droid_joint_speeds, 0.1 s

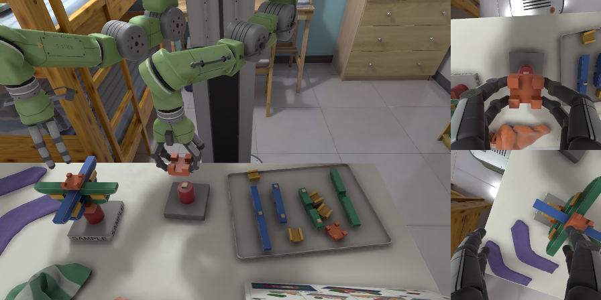R joints 35 -6 86 35 118 151 60, 447 -455 226, 0 0 -100, 92 39 0, 126, tips 18 -74 147, 18 74 147, -18 74 147, -18 -74 147. L joints -39 20 56 28 133 131 73, 498 -143 177, 0 -1 -100, 16 99 -1, 48, tips 18 31 146, 18 -33 146, -18 -32 146, -18 32 146. Torso joints 726. Base. Camera 1000 -44 688, -73 3 -69, 6 100 -3

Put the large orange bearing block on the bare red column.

[0.00, 0.01, 0.09, -0.06, -0.09, 0.10, -0.08, 0.00, 0.000, 0.000, 0.000, 0.000, 0.000, 0.000, 0.000, 0.000, 0.000, 0.000, 0.000, 0.000, 0.02, -0.06, -0.08, -0.07, 0.22, -0.35, 0.19, 0.74, 0.000, 0.000, 0.000, 0.000, 0.000, 0.000, 0.000, 0.000, 0.000, 0.000, 0.000, 0.000, -0.030, 0.000, 0.000, 0.00]
